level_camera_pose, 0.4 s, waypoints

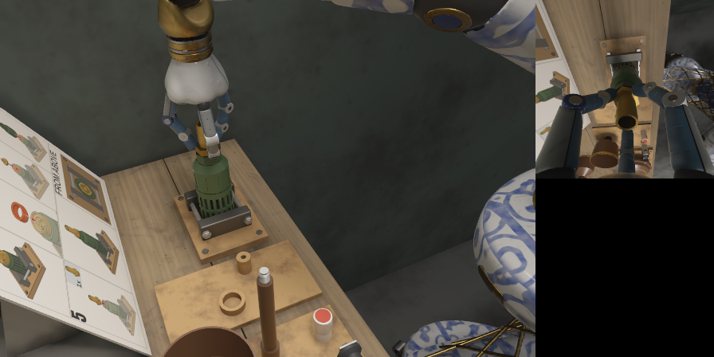R -116 409 596, 0 100 1, 98 1 -21, 29, tips 0 -21 146, 24 6 146, -16 15 145. Base. Camera 580, -3 63 78, 100 5 0
R471602399500600501598501479029t500500500i500500500m500500500 B500500500

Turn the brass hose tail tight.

R471602399500600500588500453015t501515493i471504489m509476490
